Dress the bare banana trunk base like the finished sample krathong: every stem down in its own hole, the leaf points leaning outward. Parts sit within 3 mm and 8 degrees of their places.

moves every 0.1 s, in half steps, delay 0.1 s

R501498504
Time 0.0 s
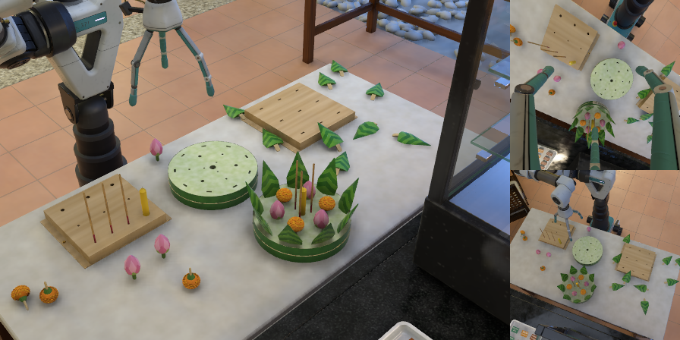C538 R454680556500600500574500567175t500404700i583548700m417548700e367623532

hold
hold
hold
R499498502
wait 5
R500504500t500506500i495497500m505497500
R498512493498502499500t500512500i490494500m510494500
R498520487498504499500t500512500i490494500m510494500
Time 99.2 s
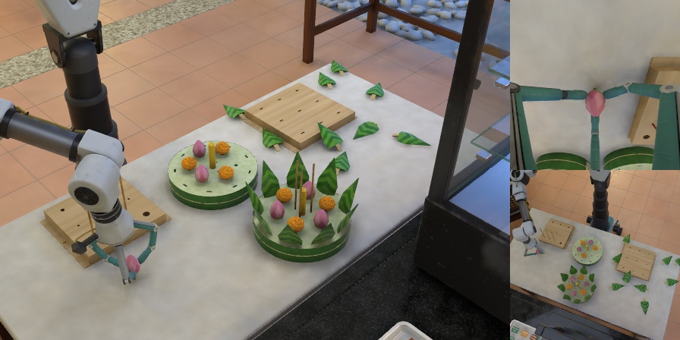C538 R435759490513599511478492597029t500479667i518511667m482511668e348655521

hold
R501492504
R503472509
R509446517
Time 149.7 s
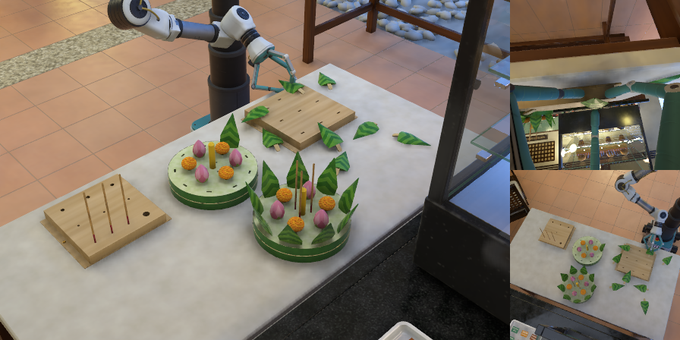C538 R531758677561555444579449535039t500473668i522513667m477513668e412689678

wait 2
Rt500506500i495497500m505497500
Rt500512500i490495500m510494500
Rt500512500i490494500m511494500
Rt500501499i499500499m501499499
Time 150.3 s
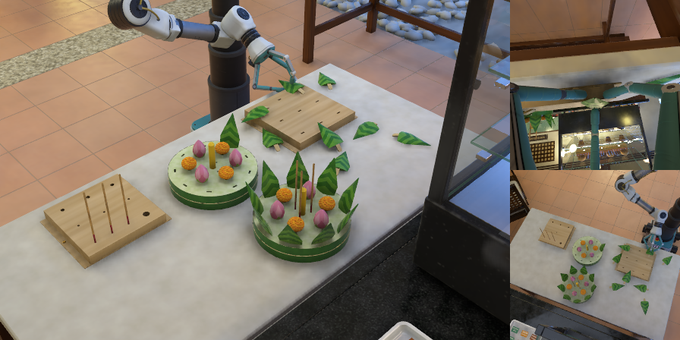C538 R531758677561555444579449535023t500483668i515509668m483510668e412689678

Rt500499498i499500498m504498497
Rt500501497i497499497m505497496
R501496504t500504498i496498498m506496497e500492494
R499486504
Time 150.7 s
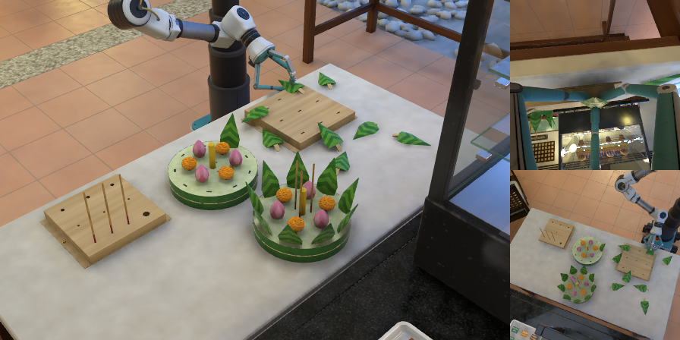C538 R531758677561555444579449535021t500483666i514508666m484509666e413689678

R501478504i496498498
R499472502t500501500i498499499m503498500
R501472502
R499470502
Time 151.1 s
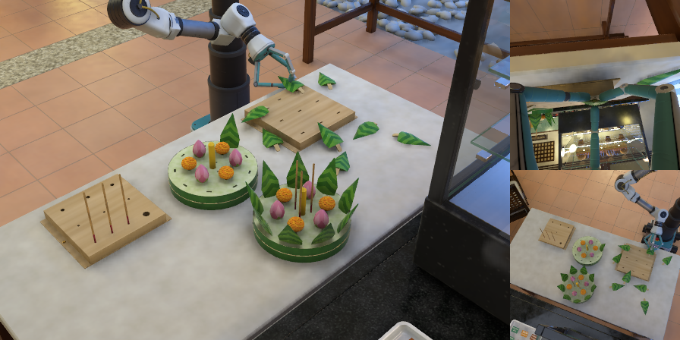C538 R531755678561556444579449535017t500485666i513507666m486508666e412687677

R502472501t500502500i498499500m503499500
R499470502
R501468502
R502462501t500501500m502499499
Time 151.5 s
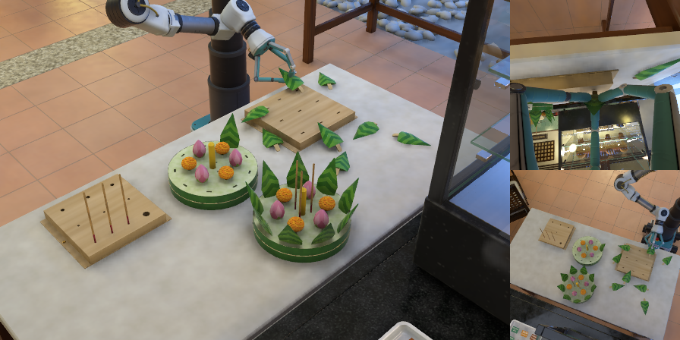C538 R531750677561556444579449535014t500486666i512506666m488507667e411686676

R518454489501500502500t500502500i498499500
R543450469503500505500t500501500i499500500e525474472
R571448446505498510500t500501500i498500500e547468462
R588454431510498516500t500502499m503498499e564460455
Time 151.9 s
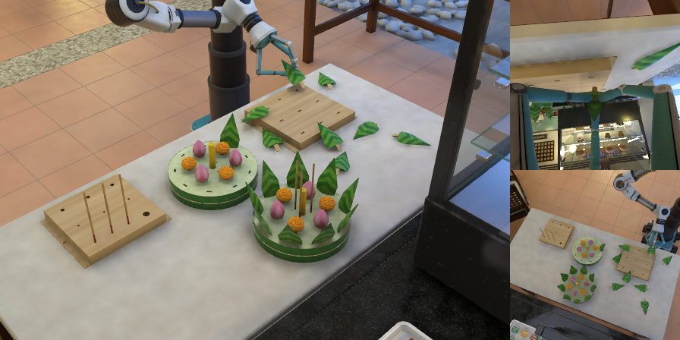C538 R535743674560557444579450535012t500487666i511506666m489507666e416683673

R569458437521496527500i498499499
R524462463533492543500t500502499i497498499m504497499
R495470482541488557500t500503499i496498498m505497498
R501484475545486560500
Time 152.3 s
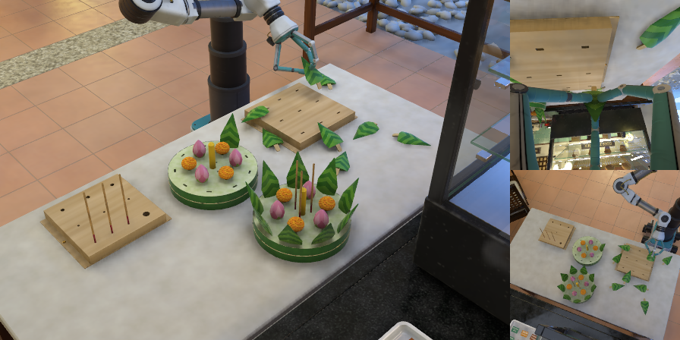C538 R544738665550574455587461531011t500488666i510505666m489507667e425672664

R520504468539488550500m505497497
R525530474527494533500i497500499
R515540492
Rt500501499i497501499m504497497
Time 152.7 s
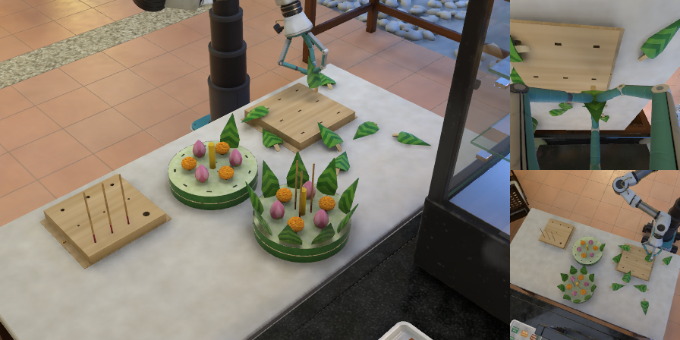C538 R545741661529592474593479531010t500489666i510504666m489507667e436665660

R499512504t500501500i498502500m503497498
R499502502500500500500t500501500
R499500502
Rt500500499
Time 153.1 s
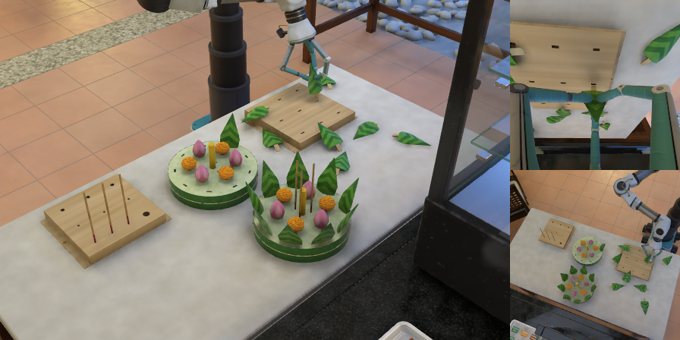C538 R545744661528593475593480531011t500489666i509505666m489507667e436666660

R499498502
R502502501501498498500
R502506501501498496500t500501500
R502508501
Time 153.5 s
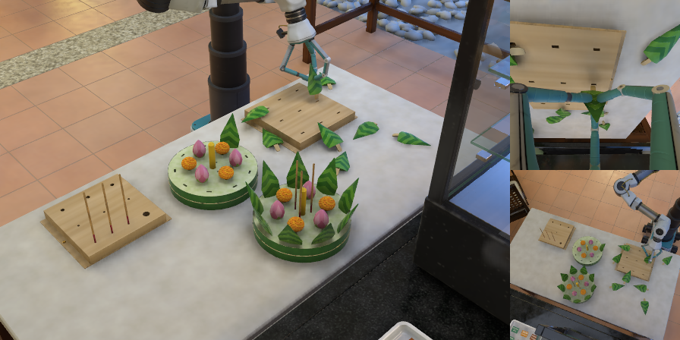C538 R545744661529593476593479531011t500488666i509505666m488506667e436666660

R499510502
R499512502m504498497
R501512502
R501512502
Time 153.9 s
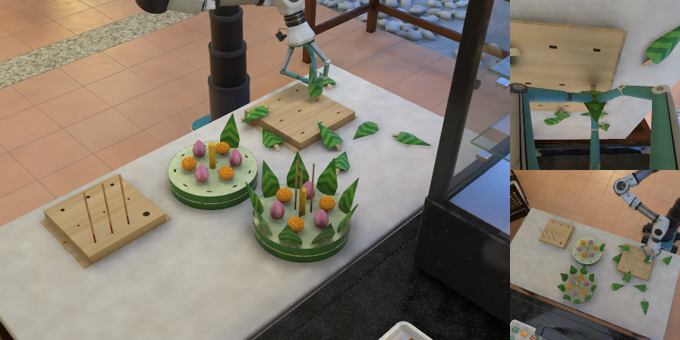C538 R545747661530592476592478531011t500488666i509505666m488507667e435667661

R501510504
R499512504e498498499
R499512504
R501512502
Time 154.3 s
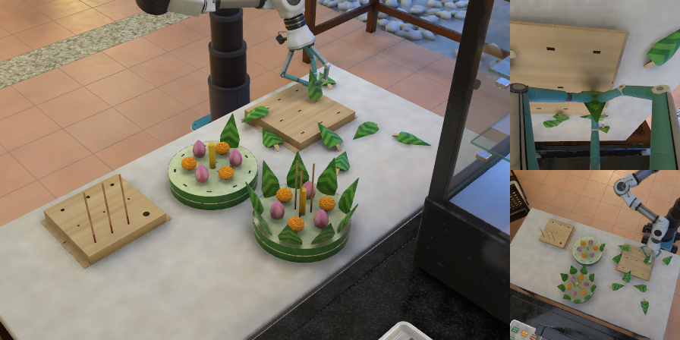C538 R545749661530592476592478531011t500488666i509505666m488507667e436668661

R501510502
R501510502
R499508502
hold
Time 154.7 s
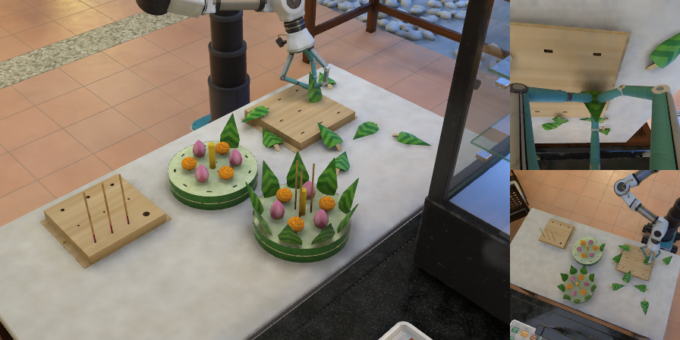C538 R546751661530592476592478531011t500488666i509505666m488507667e436669661

R501502504
hold
hold
R499500502i499500500m503499499
Rt500500501i499500500m501500500
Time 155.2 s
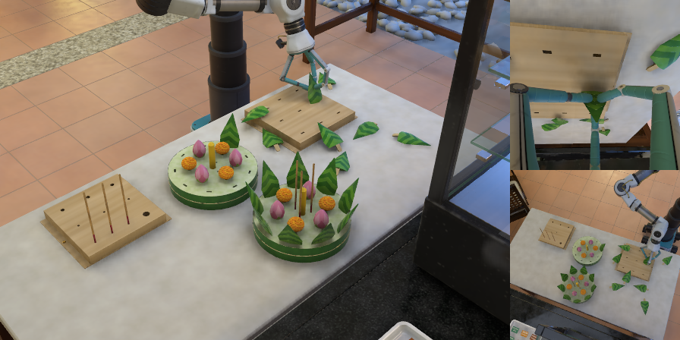C538 R546752661530592476592478531011t500488666i509505666m488507666e436669662

Rt500499500i501501500m499500500
Rt500498500i502501500m498501500
Rt500497500i503502500m498501500
Rt500497500i503502500m498501500
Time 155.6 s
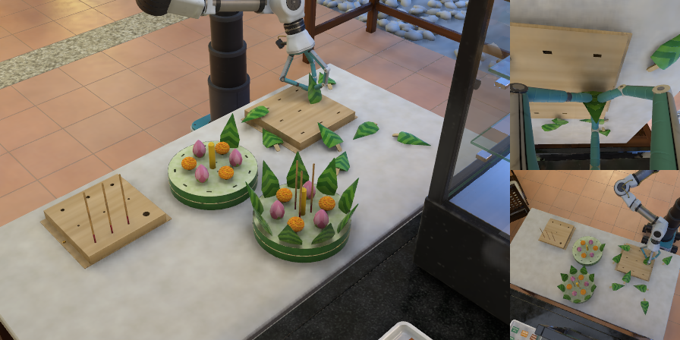C538 R545752661530592476592478531014t500487666i511506666m487508667e436669662

Rt500495500i505503500m497502500
Rt500496501i504502501
Rt500497501i503502501m498501501
hold
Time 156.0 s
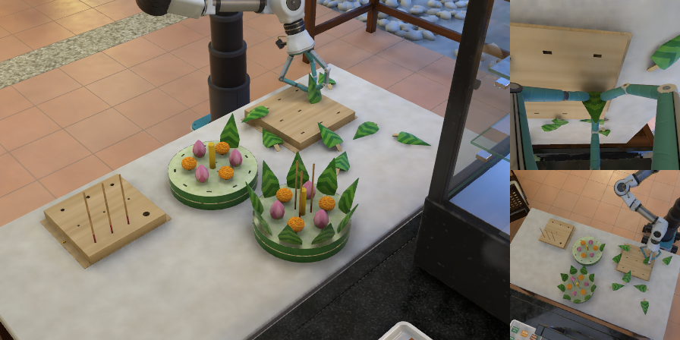C538 R546752661530592476592478531025t500481667i516509667m484510667e436669662

R501498504494502505500
R501498504488506513500
R501498504478512525500
R501498502468518536500
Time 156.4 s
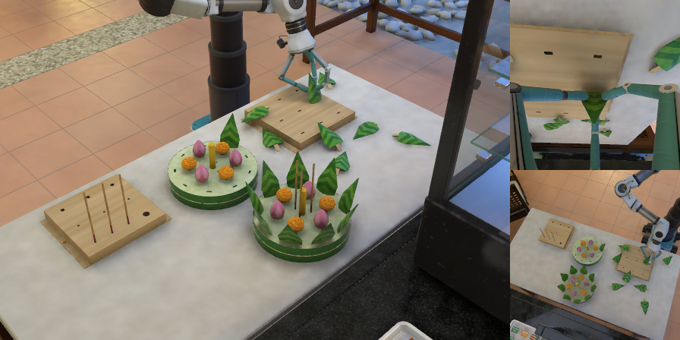C538 R545752661523593470594486530026t500481667i517510667m483510668e441670662

R501496502465520539500
R501496502468520536500
R499494502475516528500
R499496502
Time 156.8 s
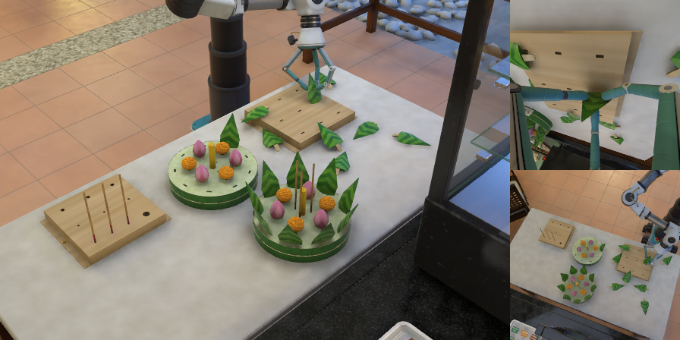C538 R544752659500588452598511519026t500481667i517510667m483510668e459673665

hold
hold
hold
hold
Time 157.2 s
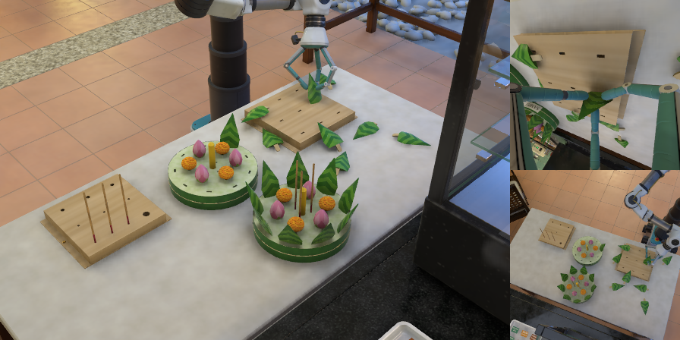C538 R543752659496586450597514517026t500481667i517510667m483510668e461673666

Rt500505500i496497500m504497500
hold
Rt500505500i496498500m504497500
Rt500504500i496498500m504498500
Rt500502499i498499499m503499498
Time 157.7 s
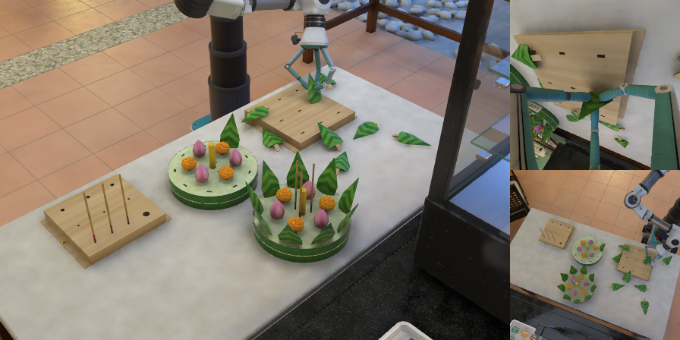C538 R543752659497586450597514517015t500486667i512507667m487507668e461673666

Rt500504497i496497497m505497496
R501488502t500504497i495497497m506496496
R501470504t500504498i495498498m507496497
R499450502501502498500e496476486
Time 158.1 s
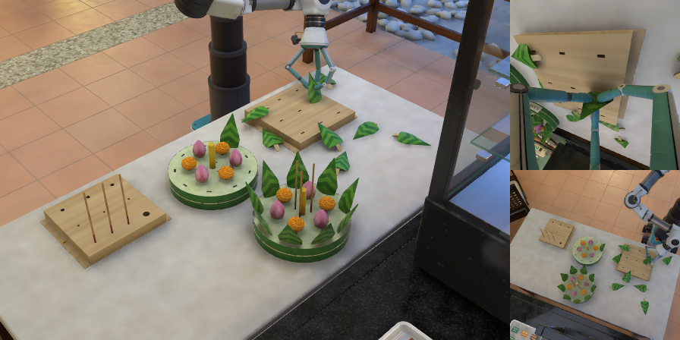C538 R543751659497586450597514517011t500488666i510504665m488507667e461672665

R496436499502508494500m507495497e490472484
R493434489506524487500i496500499m507494496e477478485
R487444479516548474500t500501499i497502499m506495496e462488488
R480460469523570465500t500501500i497502500e447498490
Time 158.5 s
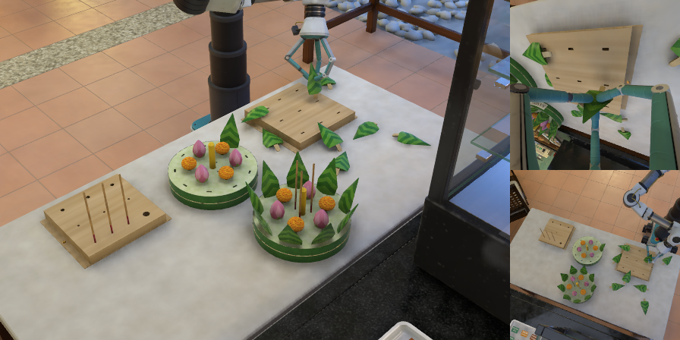C538 R543741658497588452599509510010t500489666i510504666m488507668e458669663

R478474462527582460500
R479480460528588463500i496502500
R480486463529592465500
R481486465530594469500t500503498i495502498m507494495
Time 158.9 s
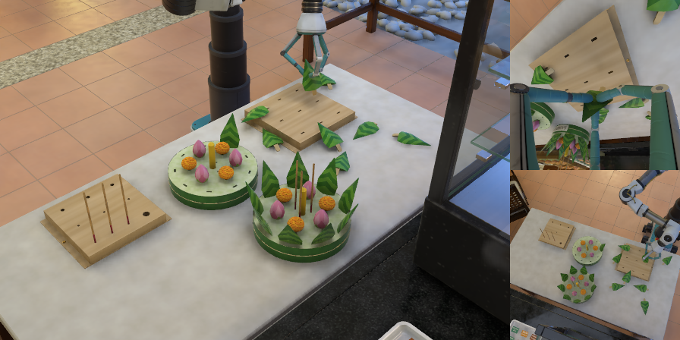C538 R539737652498595468591489461010t500489666i509504666m488507668e449670662

R479488464531596474500t500504498m508494495e464508502
R481488467532596478500i494502498m509494494e470506501
R481488467532598483500m508494495e477504501
R481488467533598487500t500503499
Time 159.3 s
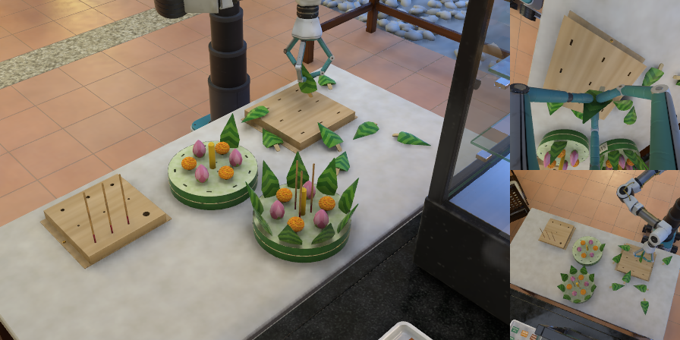C538 R536736647501599488552489415010t500490666i509504666m488507668e444672663

R481488467533598493500m508494494
R481488467534598498500t500503498i496498497m509495495
R482490469534598504500
R483488468535598509500i497499498m508496496
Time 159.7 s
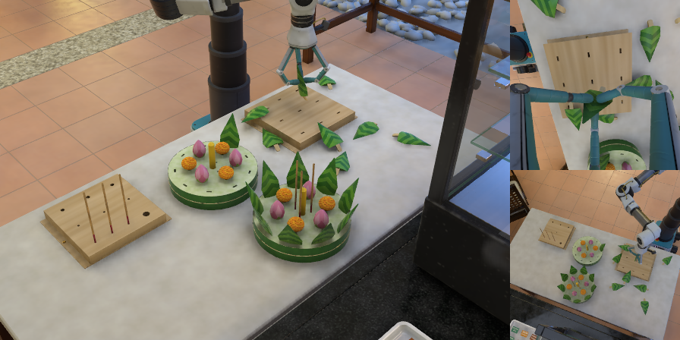C538 R533734642503600508495508400009t500490665i509504665m488507667e443673663

R483488468536596513500t500502499i497501499m507496496
R479488464537596517500i496501499e520488496
R479488464535594523500t500503499i495500499m508495496
R478486464536592528500i495500498e529470488
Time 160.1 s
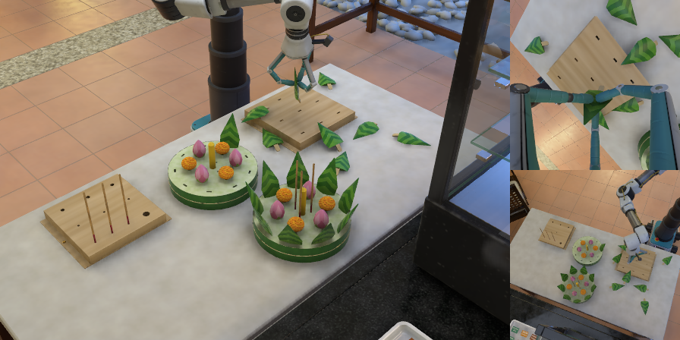C538 R530732637505596528440525424009t500490665i509503665m488507667e447672663

R479486464536590532500i495501498e538462486
R478486464534582533500t500501499i496501498m507495496e541460488
R480488469531570530500t500502499i495501498e549466490
R486490477523552526500
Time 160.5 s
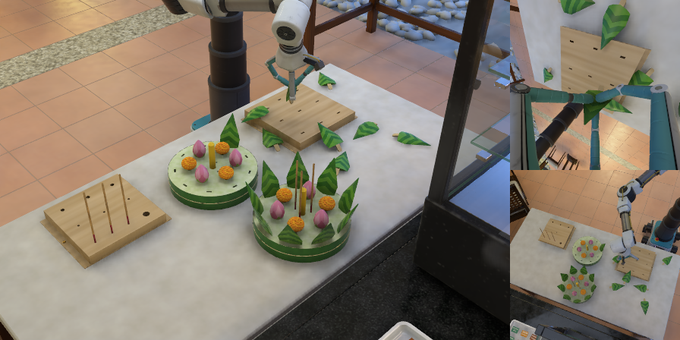C538 R526730631507589545407522471009t500490665i509503665m488507668e453666661

R491492489512530514500t500501500i498503500m505496497
hold
hold
hold
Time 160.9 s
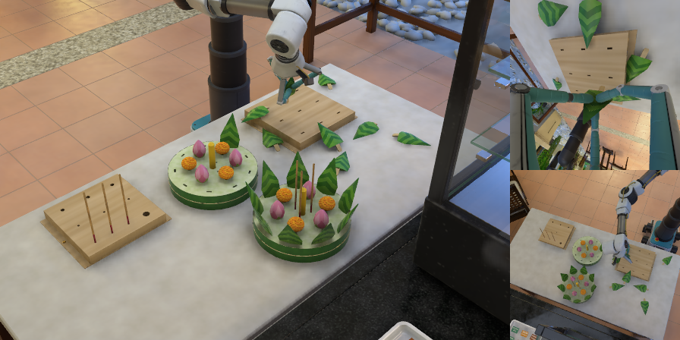C538 R525729629508586551402515490009t500490666i509504666m488507668e456664661

hold
B501498500
B504492500
B508482500
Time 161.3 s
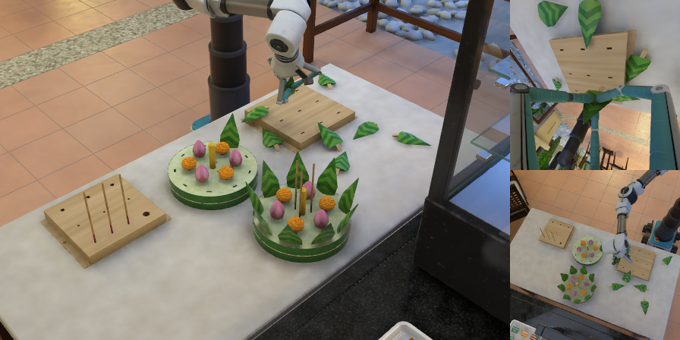C538 R525729629508586550402515490009t500490666i509504666m488507668e455664659

R498500499502500501500 B513471500
B518460500
R493500496 B522452500
B525446500
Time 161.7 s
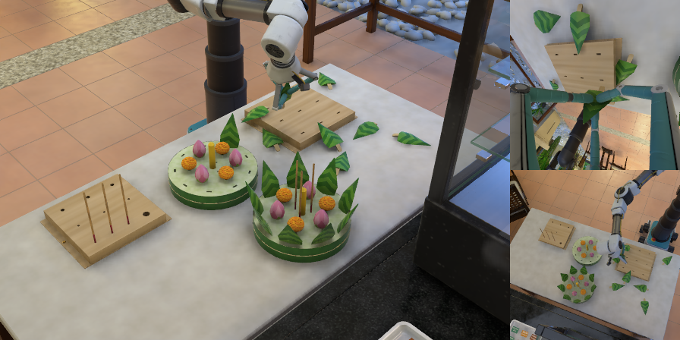C538 R520729616507586551402514490009t500490666i509504666m488507668e449664644

B527442500
B528440500
B529439500
B529439500
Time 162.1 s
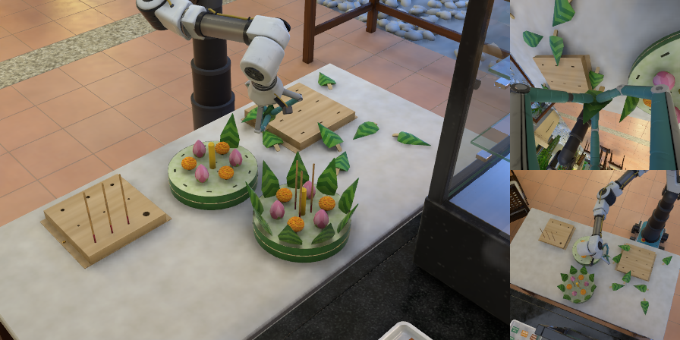C538 R507729590508586551402515490009t500490666i509504666m488507668e438664619

B528441500
B525445500
B523450499
B519458499
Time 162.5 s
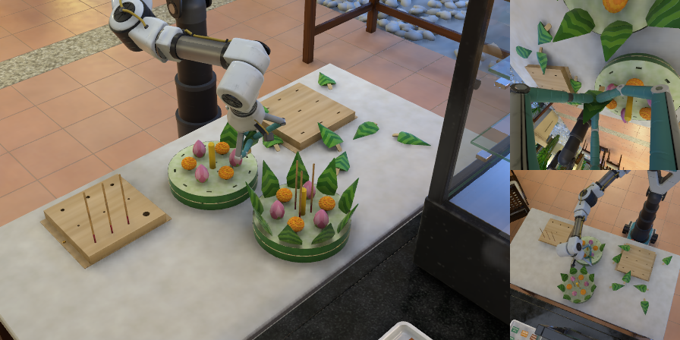C538 R496729565508585551402515490009t500490666i509504666m488507668e427664595

B515467500
B511477500
B506488500
hold
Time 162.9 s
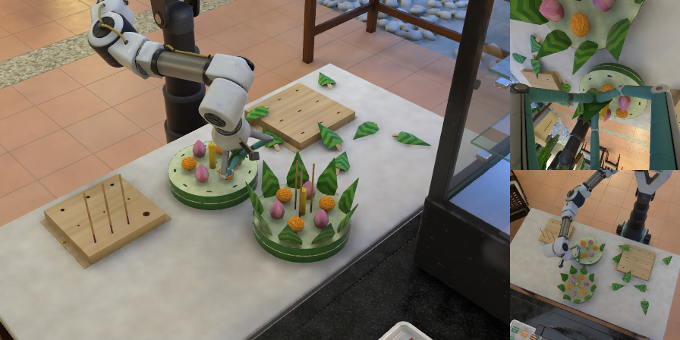C538 R491729552508585551402515490009t500490666i509504666m488507668e423664584

hold
Rt500501499i497503500m505495496
hold
hold
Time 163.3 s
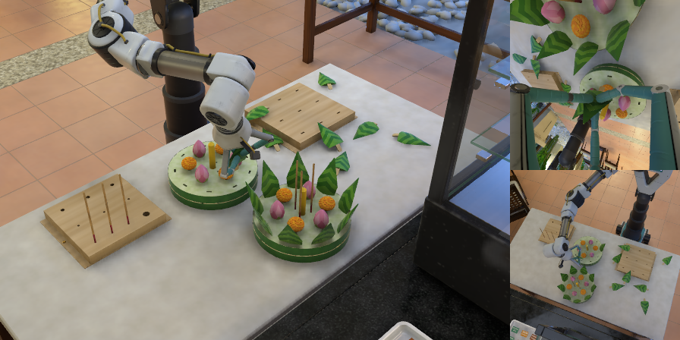C538 R492729554507586551402515490010t500490666i509505666m487506668e423664585

Ri498499498m507497496
hold
hold
hold
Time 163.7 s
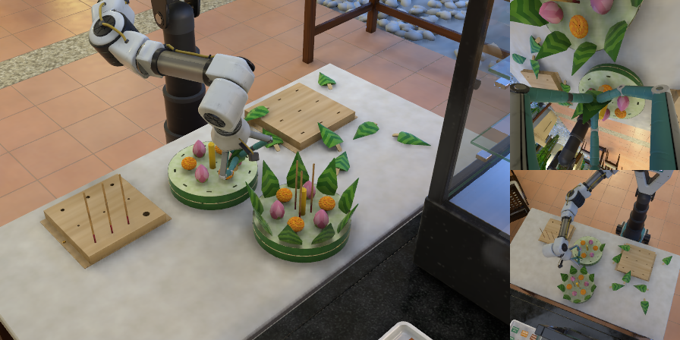C538 R491729553508586551402515490010t500490666i509504665m488506667e422664584

Ri497500499m506497497
hold
hold
R501494509
R505496512e499492498
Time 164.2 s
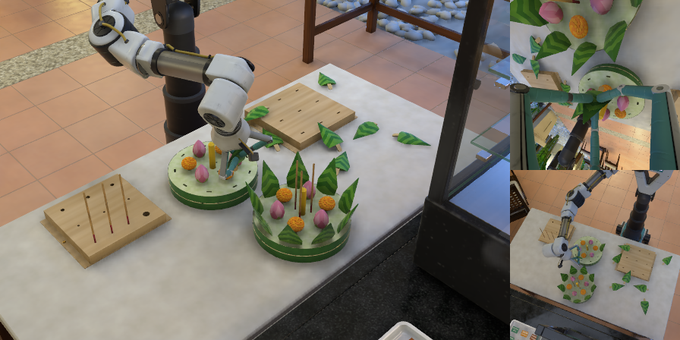C538 R491729553508586551402515490010t500490666i509504666m488507667e422664585

R505518512m505496497e500494500
R503546509500502500500t500502499e510504503
R502560507
R500554506
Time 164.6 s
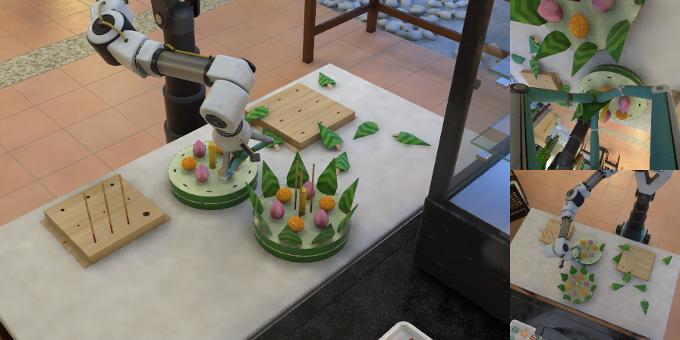C538 R492734554508585551402515491010t500490666i509504666m488506667e423665585

R501532504
hold
R499502504498500499500
hold
